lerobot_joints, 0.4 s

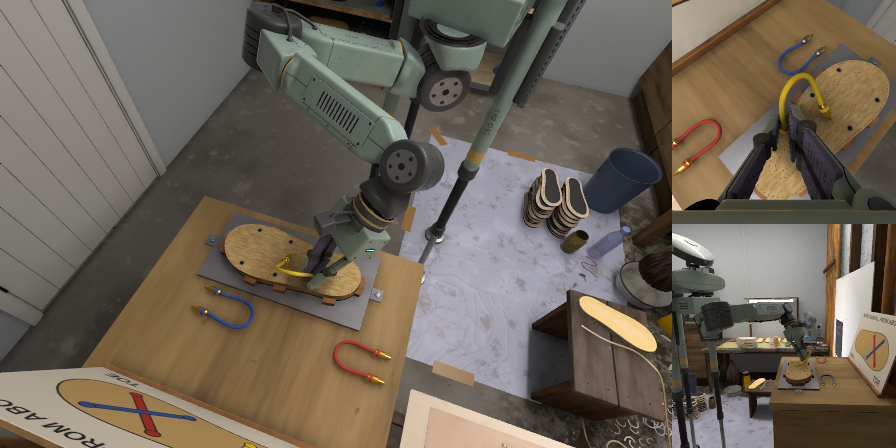R joints 51 105 -82 125 -107 97 104, 721 17 903, 50 -30 -81, -51 -86 0, 11. Torso joints 587. Camera 935 167 1438, -50 -27 -82, -54 84 5
{"j1.pos": 51.1, "j2.pos": 105.4, "j3.pos": -81.8, "j4.pos": 124.9, "j5.pos": -107.4, "j6.pos": 97.0, "j7.pos": 103.8, "grip.pos": 9, "t1.pos": 586.5}

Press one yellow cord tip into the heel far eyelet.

{"j1.pos": 51.1, "j2.pos": 104.5, "j3.pos": -83.1, "j4.pos": 124.9, "j5.pos": -108.0, "j6.pos": 96.2, "j7.pos": 103.9, "grip.pos": 0, "t1.pos": 585.7}
